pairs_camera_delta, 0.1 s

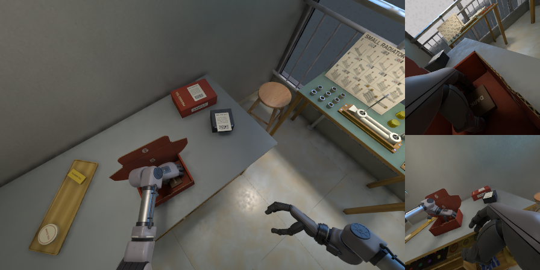R 253 312 640, -85 36 38, -17 -88 45, 45, tips 15 17 124, 23 77 125, 5 76 125, -13 77 121, -35 78 110. L -142 217 883, 0 45 89, -86 45 -23, 59, tips 15 -8 124, 24 -82 125, 5 -83 126, -14 -82 121, -34 -77 110. Base. Head 0 63. Camera 905, 0 -45 -89

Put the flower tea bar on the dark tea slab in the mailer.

R: grip=+1 thumb thumb_x=+0 thumb_y=+0 thumb_z=+0 index index_x=+0 index_y=+1 index_z=+0 middle middle_x=+0 middle_y=+0 middle_z=+0 ring ring_x=+0 ring_y=+0 ring_z=+0 little little_x=+0 little_y=+0 little_z=+0 | L: position x=+0 y=+0 z=+0 grip=+9 thumb thumb_x=+0 thumb_y=+3 thumb_z=+0 index index_x=+1 index_y=-5 index_z=+0 middle middle_x=+0 middle_y=-5 middle_z=+0 ring ring_x=-1 ring_y=-5 ring_z=+0 little little_x=-2 little_y=-8 little_z=+0 | base forward=+0 left=+0 turn_left=+0.0
